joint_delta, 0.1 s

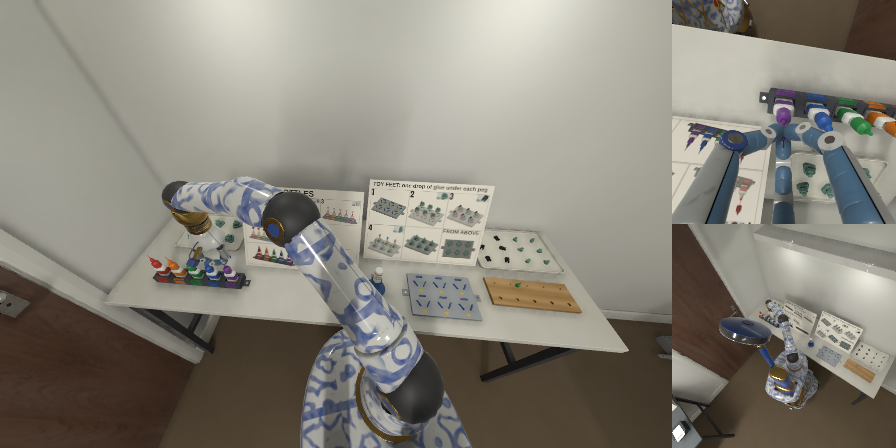R joints -30 50 26 62 -19 73 3, 480 407 920, -3 1 -100, 62 78 -1, 2, tips 0 -9 146, 7 4 146, -9 4 145. Torso joints 484. Base. Camera 19 135 1508, 67 -14 -73, -20 -98 0

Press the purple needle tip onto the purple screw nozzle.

R502504498512499484501498t500505498i494497497m506497497 B500500500
